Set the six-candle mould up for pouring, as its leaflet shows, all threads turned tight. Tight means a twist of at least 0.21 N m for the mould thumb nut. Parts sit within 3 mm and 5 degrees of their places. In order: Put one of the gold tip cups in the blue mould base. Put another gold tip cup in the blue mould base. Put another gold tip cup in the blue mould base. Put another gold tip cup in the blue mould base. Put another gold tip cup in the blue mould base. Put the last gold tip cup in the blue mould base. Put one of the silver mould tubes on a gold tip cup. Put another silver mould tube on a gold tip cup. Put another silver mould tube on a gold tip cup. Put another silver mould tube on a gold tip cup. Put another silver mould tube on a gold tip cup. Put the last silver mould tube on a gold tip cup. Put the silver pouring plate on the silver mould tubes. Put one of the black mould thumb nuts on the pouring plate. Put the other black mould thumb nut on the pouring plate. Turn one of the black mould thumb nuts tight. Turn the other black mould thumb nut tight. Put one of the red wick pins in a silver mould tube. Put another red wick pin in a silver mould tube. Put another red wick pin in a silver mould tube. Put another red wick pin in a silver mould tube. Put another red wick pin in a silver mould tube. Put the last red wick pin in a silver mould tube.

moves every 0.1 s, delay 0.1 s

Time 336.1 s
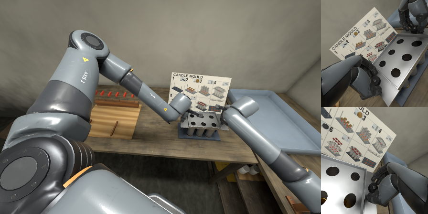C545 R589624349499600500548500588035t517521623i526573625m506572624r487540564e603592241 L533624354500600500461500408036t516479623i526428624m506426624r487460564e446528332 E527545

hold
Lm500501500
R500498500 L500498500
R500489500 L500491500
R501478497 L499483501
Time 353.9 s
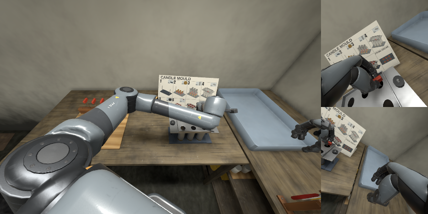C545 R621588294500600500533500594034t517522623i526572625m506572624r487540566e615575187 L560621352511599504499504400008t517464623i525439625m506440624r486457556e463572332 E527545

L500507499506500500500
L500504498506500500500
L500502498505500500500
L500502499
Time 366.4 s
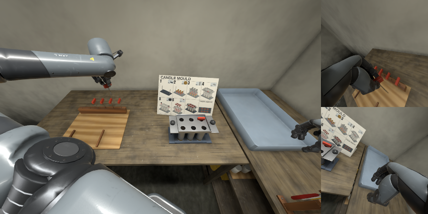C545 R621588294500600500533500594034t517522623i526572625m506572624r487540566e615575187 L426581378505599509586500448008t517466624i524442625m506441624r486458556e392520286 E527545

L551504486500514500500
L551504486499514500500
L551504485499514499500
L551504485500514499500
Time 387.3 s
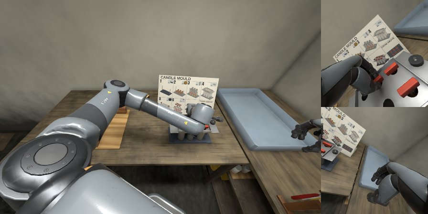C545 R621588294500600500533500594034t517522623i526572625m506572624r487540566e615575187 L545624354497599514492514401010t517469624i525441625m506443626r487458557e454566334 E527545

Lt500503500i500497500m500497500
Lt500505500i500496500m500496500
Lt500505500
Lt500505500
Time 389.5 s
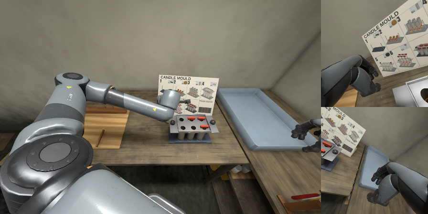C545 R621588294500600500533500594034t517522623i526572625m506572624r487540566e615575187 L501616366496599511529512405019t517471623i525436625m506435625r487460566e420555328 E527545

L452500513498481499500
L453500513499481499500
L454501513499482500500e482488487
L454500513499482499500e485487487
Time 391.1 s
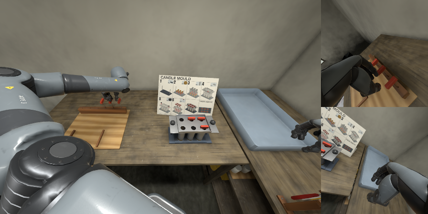C545 R621588294500600500533500594034t517522623i526572625m506572624r487540566e615575187 L415617389499600501599501484019t517471623i525436625m506435625r487460566e397542309 E527545

L452500513500490500500
L462502510500493500500
L476505506
L489505503
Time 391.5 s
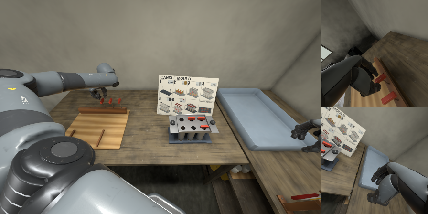C545 R621588294500600500533500594034t517522623i526572625m506572624r487540566e615575187 L395617395500600500600500500019t517471623i525436625m506435625r487460566e398543309 E527545

L496503501
hold
hold
hold
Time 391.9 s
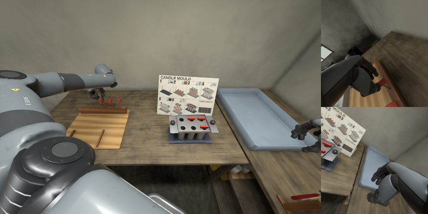C545 R621588294500600500533500594034t517522623i526572625m506572624r487540566e615575187 L392619396500600500600500500019t517471623i525436625m506435625r487460566e398544310 E527545

hold
L499509499t500502500i500498500m500498500e502500503
L499518499500499500500
L499519500
L499515500
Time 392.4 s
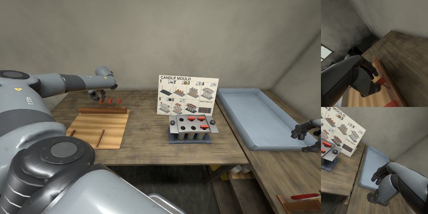C544 R621588294500600500533500594034t517522623i526572625m506572624r487540566e615575187 L392623396500600500600500501022t517472623i525434625m506434625r487460566e398545311 E527545

L500507500
L500502499
L500500499
hold
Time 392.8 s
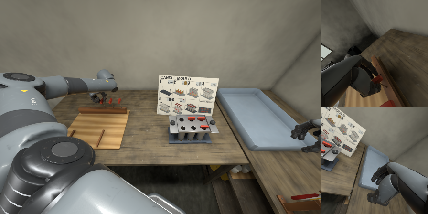C545 R621588294500600500533500594034t517522623i526572625m506572624r487540566e615575187 L391627396500600500600500501023t517473623i525434625m506434625r487460566e399547311 E527545

Lt500497500i500504500m500504500
Lt500495500i499506500m500506500
Lt500495500i499506500
Lt500496500i499507499m500506499
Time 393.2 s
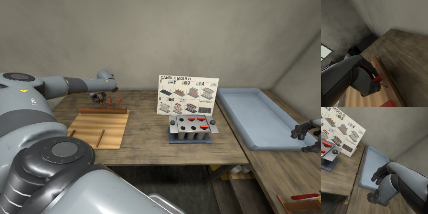C545 R621588294500600500533500594034t517522623i526572625m506572624r487540566e615575187 L391627395500600500600500501016t517470624i525438625m506438625r487460566e399546311 E527545

Lt500496500i499507499m500506499
Lt500496500m500506500
Lt500499500i500501500m500501500
Lt501494498i500501499m500501499
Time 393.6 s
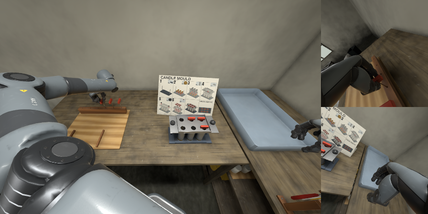C545 R621588294500600500533500594034t517522623i526572625m506572624r487540566e615575187 L391627396500600500600500501009t517468624i524443625m506443625r487460566e399546311 E527545

Lt501490497i500503499m500502498r500500497
Lt501490497i500504498m500503498
L500499500t501491497i500506498m500505498r500500497
L500494500r500500497
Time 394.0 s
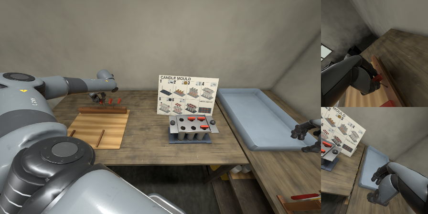C545 R621588294500600500533500594034t517522623i526572625m506572624r487540566e615575187 L391627395500600500600500501008t517467623i524442625m506442624r487460564e399546311 E527545

L500487500r500500497
L500477500
L500467500r500500497
L502458499
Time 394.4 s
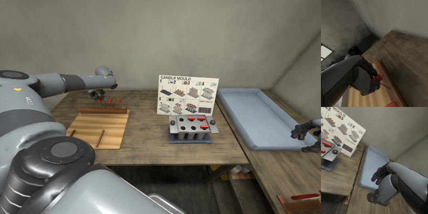C545 R621588294500600500533500594034t517522623i526572625m506572624r487540566e615575187 L391620395500600500600500501008t517467623i524443624m506443624r487460561e398544310 E527545

L505452498500502500500
L513450496500506500500r500499498
L520453493499508500500
L529459489499509500500
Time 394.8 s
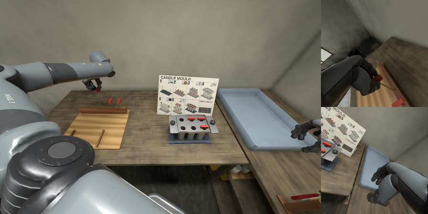C545 R621588294500600500533500594034t517522623i526572625m506572624r487540566e615575187 L396599394500600501600500495008t517467623i524443624m506443624r487459558e396537306 E527545

L537466487500511500500r500499499
L542473485500512500500
L545479483499513500500
L548485482499513499500
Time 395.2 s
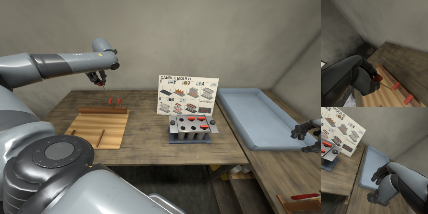C545 R621588294500600500533500594034t517522623i526572625m506572624r487540566e615575187 L412585388500600501598501478008t517467623i524443624m506443624r487458557e394532301 E527545

L550490482499514499500
L550494482499515500500
L550497482499516500500
L550499483500516499500
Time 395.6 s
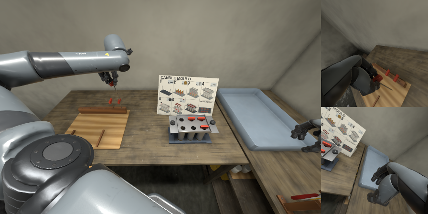C545 R621588294500600500533500594034t517522623i526572625m506572624r487540566e615575187 L433580380499600500590501457008t517467623i524443624m506443624r486458557e394530301 E527545

L550500482500516499500
L550501482499517499500
L549501482499517500500e510503515
L549501482500517500500
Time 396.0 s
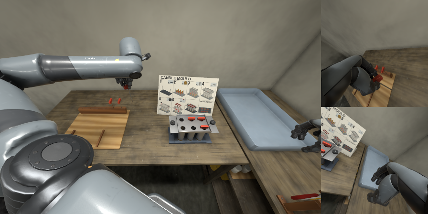C545 R621588294500600500533500594034t517522623i526572625m506572624r487540566e615575187 L456581372500600500576500436008t517467623i524443624m506443624r486458557e397533305 E527545

L550501482500517499500
L549502482499516499500
L549501482500516499500
L550501482500517499500
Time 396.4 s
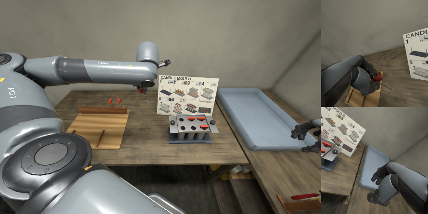C545 R621588294500600500533500594034t517522623i526572625m506572624r487540566e615575187 L478581364500600500558500418008t517467623i524443624m506443624r487458557e404535314 E527545

L549501482500516500500
L550501481500516500500e531508523
L550501482500515499500e533506521
L549501482499514499500e536508520
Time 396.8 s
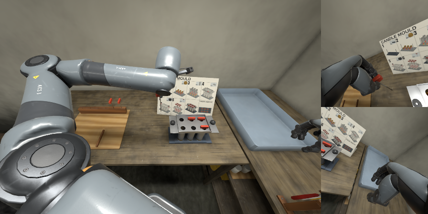C545 R621588294500600500533500594034t517522623i526572625m506572624r487540566e615575187 L500581355500600501536501407008t517467623i524443624m506443624r486458557e416540324 E527545

L549502482499514500500e538506518
L550502482500513500500e540494514
L550502482500512499500e539492511
L549502482500511499500e541488507
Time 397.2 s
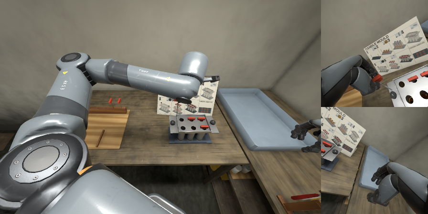C545 R621588294500600499533500594034t517522623i526572625m506572624r487540566e615575187 L522582347499600500516500401008t517467623i524443624m506443624r487458557e433541332 E527545

L548504482500510499500e542491505
L543511484500508499500e538501504
L535519487500506499500
L519521493500503499500
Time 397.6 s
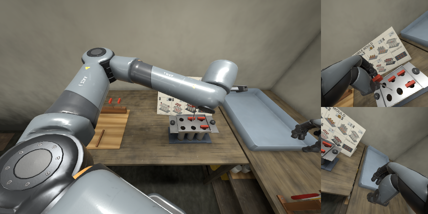C544 R621588294500600500533500594034t517522623i526572625m506572624r487540566e615575187 L542586340499600500502500400008t517467623i524443624m506443624r486458557e451538335 E527545

L506519498500501499500
L500512500
hold
hold
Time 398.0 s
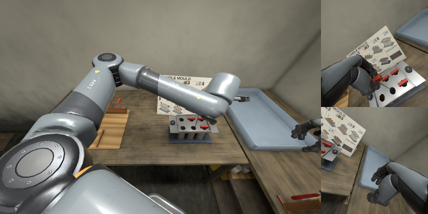C545 R621588294500600500533500594034t517522623i526572625m506572624r487540566e615575187 L545593338500600500501500400008t517467623i524443624m506443624r487458557e456542335 E527545

hold
hold
hold
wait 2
L499502499504501502500
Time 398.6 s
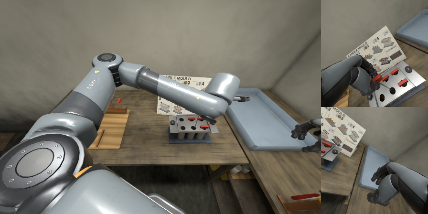C545 R621588294500600500533500594034t517522623i526572625m506572624r487540566e615575187 L545592339500600500501500400008t517467623i524443624m506443624r487458557e456542335 E527545

L498507498506501503500
L499518498504501502500
L500530499
L500539500e503515501
